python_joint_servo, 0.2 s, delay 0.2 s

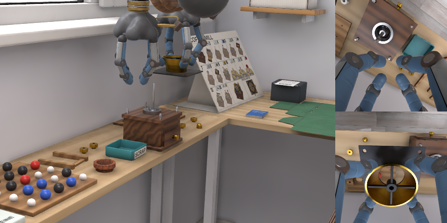R joints 35 72 -112 113 64 -78 45, 527 -59 228, 0 0 -100, 77 63 0, 74, tips 0 -46 179, 46 -1 178, 1 48 178, -47 0 178. L joints 51 44 -94 107 45 -96 33, 585 120 199, 2 -6 -100, -94 35 -4, 33, tips 0 26 179, 26 0 179, 0 -26 179, -26 0 179. Torso joints 544. Camera 7 1529 461, 31 -92 -23, -94 -33 4
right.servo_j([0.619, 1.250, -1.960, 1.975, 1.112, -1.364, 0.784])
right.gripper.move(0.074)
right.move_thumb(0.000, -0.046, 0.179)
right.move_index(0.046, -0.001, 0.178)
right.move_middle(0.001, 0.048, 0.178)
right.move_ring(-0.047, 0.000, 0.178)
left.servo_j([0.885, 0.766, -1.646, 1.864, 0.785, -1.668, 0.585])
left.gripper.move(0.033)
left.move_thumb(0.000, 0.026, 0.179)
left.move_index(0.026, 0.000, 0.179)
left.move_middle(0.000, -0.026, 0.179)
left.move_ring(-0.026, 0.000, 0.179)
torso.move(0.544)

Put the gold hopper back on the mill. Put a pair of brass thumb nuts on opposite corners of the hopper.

right.servo_j([0.418, 1.217, -1.876, 1.837, 1.135, -1.386, 0.829])
right.gripper.move(0.059)
right.move_thumb(0.000, -0.036, 0.176)
right.move_index(0.032, -0.001, 0.174)
right.move_middle(0.001, 0.032, 0.173)
right.move_ring(-0.035, 0.001, 0.175)
left.servo_j([0.904, 0.844, -1.674, 1.678, 0.860, -1.518, 0.210])
left.gripper.move(0.018)
left.move_thumb(0.000, 0.019, 0.176)
left.move_index(0.014, 0.000, 0.174)
left.move_middle(0.000, -0.014, 0.174)
left.move_ring(-0.015, 0.000, 0.174)
